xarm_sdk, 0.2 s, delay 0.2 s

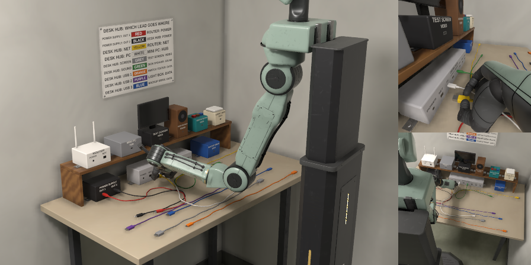R 678 -66 826, 55 -13 -82, -14 -99 6, 2, tips 20 41 129, 24 69 132, 8 54 76, -14 51 67. Base. Camera -765 1601 1760, 56 -76 -32, -80 -59 0
arm.set_servo_cartesian([678.2, -65.9, 825.7, 175.9, -34.4, -5.8])
arm.set_gripper_position(12)
arm.move_thumb(19.9, 41.0, 129.0)
arm.move_index(24.2, 69.2, 131.7)
arm.move_middle(8.0, 54.4, 76.1)
arm.move_ring(-14.2, 51.2, 67.2)
base.move(0.0, 0.0, 0.0)

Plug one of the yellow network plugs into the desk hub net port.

arm.set_servo_cartesian([702.9, -79.3, 805.5, 175.6, -34.1, -10.5])
arm.set_gripper_position(0)
arm.move_thumb(25.5, 63.1, 116.6)
arm.move_index(28.7, 48.6, 118.3)
arm.move_middle(8.0, 53.7, 76.8)
arm.move_ring(-14.2, 51.3, 67.2)
